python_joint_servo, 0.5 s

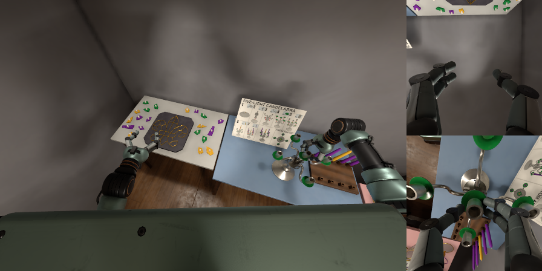R joints 2 54 81 54 -87 -12, 412 -561 1026, -1 0 -100, 100 9 -1, 33, tips 0 -26 146, 12 25 146, -12 24 146. L joints -36 12 136 0 -24 -90, 451 242 1176, 96 -8 -25, 13 98 17, 68, tips 0 43 146, 12 -41 147, -12 -42 147. Torso joints 935. Base. Camera 121 -3 1683, 54 -1 -84, -2 -100 0
right.servo_j([0.029, 0.946, 1.420, 0.947, -1.524, -0.214])
right.gripper.move(0.033)
right.move_thumb(0.000, -0.026, 0.146)
right.move_index(0.012, 0.025, 0.146)
right.move_middle(-0.012, 0.024, 0.146)
left.servo_j([-0.624, 0.216, 2.375, 0.003, -0.428, -1.572])
left.gripper.move(0.068)
left.move_thumb(0.000, 0.043, 0.146)
left.move_index(0.012, -0.041, 0.147)
left.move_middle(-0.012, -0.042, 0.147)
torso.move(0.935)
base.move(0.000, 0.000, 0.000)

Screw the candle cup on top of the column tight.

right.servo_j([0.021, 0.950, 1.429, 0.947, -1.515, -1.271])
left.move_thumb(0.000, 0.044, 0.146)
